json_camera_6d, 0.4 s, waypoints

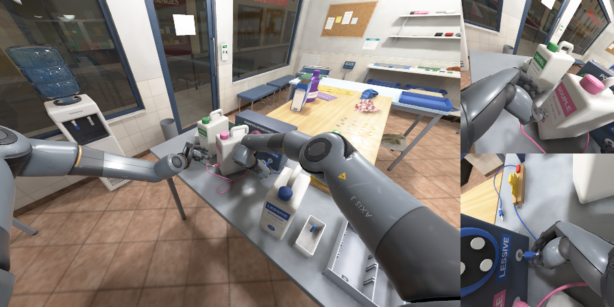R 182 61 788, 33 -14 93, 55 83 -6, 4, tips 17 33 126, 24 58 123, 6 49 118, -13 40 67. L -108 4 719, 75 13 64, 52 48 -71, 34, tips 18 -21 124, 26 -72 124, 6 -72 124, -13 -40 66. Base. Camera 1475, 0 -77 -63
{"right": {"position": [0.182, 0.061, 0.788], "rotation": [0.769, -0.533, -0.352, 0.548, 0.834, -0.064], "gripper": 0.004, "thumb": [0.017, 0.033, 0.126], "index": [0.024, 0.058, 0.123], "middle": [0.006, 0.049, 0.118], "ring": [-0.013, 0.040, 0.067]}, "left": {"position": [-0.108, 0.004, 0.719], "rotation": [0.403, -0.867, -0.293, 0.518, 0.480, -0.708], "gripper": 0.034, "thumb": [0.018, -0.021, 0.124], "index": [0.026, -0.072, 0.124], "middle": [0.006, -0.072, 0.124], "ring": [-0.013, -0.040, 0.066]}, "base": [0.000, 0.000, 0.000]}

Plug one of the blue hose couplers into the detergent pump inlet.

{"right": {"position": [0.193, 0.053, 0.796], "rotation": [0.769, -0.528, -0.360, 0.547, 0.835, -0.057], "gripper": 0.000, "thumb": [0.025, 0.061, 0.116], "index": [0.023, 0.040, 0.115], "middle": [0.006, 0.045, 0.115], "ring": [-0.013, 0.040, 0.067]}, "left": {"position": [-0.107, 0.003, 0.720], "rotation": [0.406, -0.866, -0.291, 0.515, 0.481, -0.709], "gripper": 0.034, "thumb": [0.018, -0.021, 0.124], "index": [0.026, -0.073, 0.124], "middle": [0.006, -0.072, 0.124], "ring": [-0.013, -0.041, 0.068]}, "base": [0.000, 0.000, 0.000]}
